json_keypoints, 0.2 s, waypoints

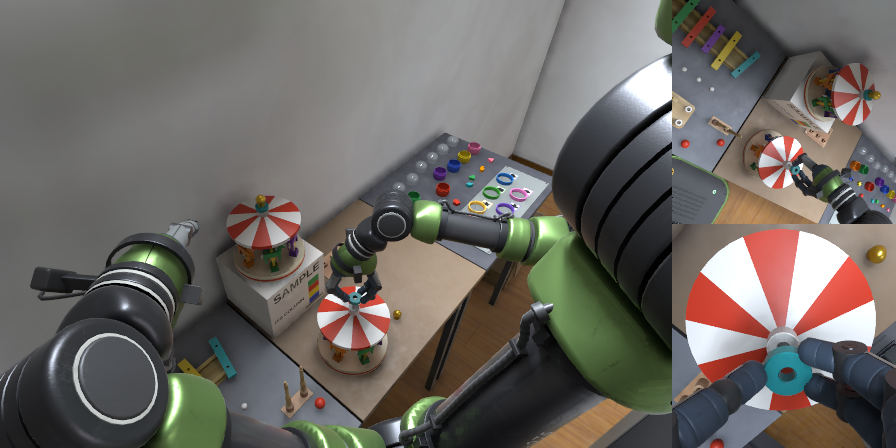R 456 26 194, -2 -3 -100, -63 -78 4, 19, tips 0 -18 145, 12 17 146, -12 18 146. L 437 368 562, 52 -27 -81, 44 -73 52, 126, tips 0 75 145, 12 -74 147, -12 -74 147. Base. Camera 123 457 934, 48 -53 -70, -75 -67 0
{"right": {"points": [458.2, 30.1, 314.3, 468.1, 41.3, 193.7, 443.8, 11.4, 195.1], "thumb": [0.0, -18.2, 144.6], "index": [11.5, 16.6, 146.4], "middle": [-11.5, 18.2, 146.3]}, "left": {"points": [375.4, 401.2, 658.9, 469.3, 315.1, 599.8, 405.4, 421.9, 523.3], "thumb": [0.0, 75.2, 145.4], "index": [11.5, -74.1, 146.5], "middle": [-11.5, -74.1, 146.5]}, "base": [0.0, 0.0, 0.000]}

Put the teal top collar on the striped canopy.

{"right": {"points": [459.2, 31.2, 305.6, 463.3, 36.6, 185.2, 448.4, 17.8, 186.2], "thumb": [0.0, -10.2, 142.6], "index": [11.5, 8.6, 143.4], "middle": [-11.5, 9.2, 143.3]}, "left": {"points": [375.4, 401.1, 659.0, 469.3, 315.0, 599.8, 405.5, 421.8, 523.3]}, "base": [-0.1, 0.0, 0.000]}
